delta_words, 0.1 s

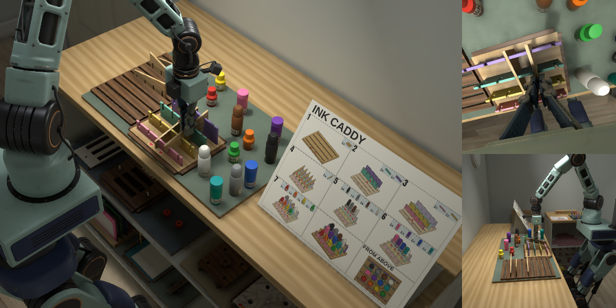R -65 1025 1098, 0 100 -1, 69 -1 -73, 4. Base. Camera 1910, 4 71 70, 100 -5 0

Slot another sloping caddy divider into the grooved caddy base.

R down 9 close 4 B500500500
